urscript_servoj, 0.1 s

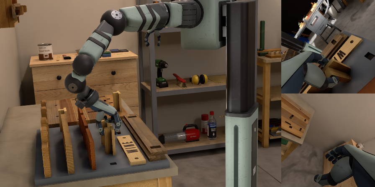R joints 148 77 33 118 52 7 -64, 467 -349 275, 1 0 -100, 98 18 1, 50, tips 13 8 105, 18 71 106, 3 71 105, -10 72 102. L joints 94 53 -43 54 -65 -64 -155, 200 595 98, 1 0 -100, 77 64 0, 27, tips 13 -20 104, 20 -59 105, 5 -59 105, -8 -34 54. Torso joints 832. Base. Camera -515 1731 540, 45 -86 -23, -89 -45 -5
servoj([2.5890, 1.3456, 0.5839, 2.0595, 0.9096, 0.1138, -1.1117]) # right
rq_move(96) # right
set_thumb([0.013, 0.008, 0.105]) # right
set_index([0.018, 0.071, 0.106]) # right
set_middle([0.003, 0.071, 0.105]) # right
set_ring([-0.010, 0.072, 0.102]) # right
servoj([1.6380, 0.9334, -0.7590, 0.9475, -1.1266, -1.1101, -2.7085]) # left
rq_move(170) # left
set_thumb([0.013, -0.020, 0.104]) # left
set_index([0.020, -0.059, 0.105]) # left
set_middle([0.005, -0.059, 0.105]) # left
set_ring([-0.008, -0.034, 0.054]) # left
set_torso([0.832])
set_base([0.000, 0.000, 0.0000])

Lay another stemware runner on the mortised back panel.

set_middle([0.003, 0.070, 0.105]) # right
servoj([1.6798, 0.9217, -0.8092, 0.9709, -1.1521, -1.1095, -2.7011]) # left
rq_move(218) # left
set_thumb([0.015, -0.040, 0.098]) # left
set_index([0.019, -0.047, 0.102]) # left
set_middle([0.004, -0.048, 0.102]) # left
set_ring([-0.008, -0.034, 0.052]) # left
set_base([0.000, 0.000, -0.0003])
